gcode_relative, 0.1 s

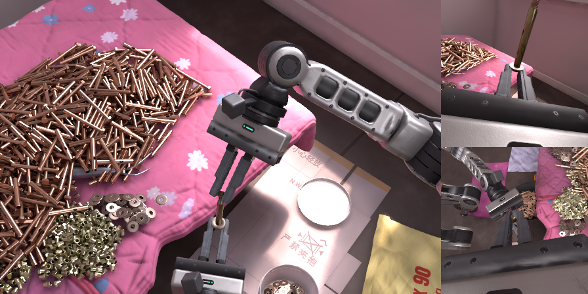R 488 -102 274, -16 73 -66, 97 23 2, 10. L 489 -98 156, 57 -82 0, -82 -57 0, 12. Camera 238 197 972, 37 -42 -83, -72 -69 3

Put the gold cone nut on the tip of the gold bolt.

T1 G91 G1 X0.0 Y0.3 Z0.0 A0.0 B-0.1 C-4.2 S0.0
T2 G91 G1 X0.0 Y-0.1 Z0.0 A0.0 B0.0 C0.0 S0.0
